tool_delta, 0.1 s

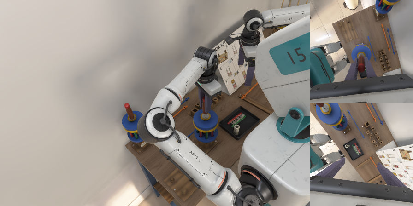R 275 758 773, 0 100 0, 2 0 100, 128. L 79 757 601, -1 100 0, -47 0 88, 24. Base. Camera 1806, -13 75 65, 99 17 0

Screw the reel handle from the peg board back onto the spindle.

R500500500 L499500506500500500477 B500500500
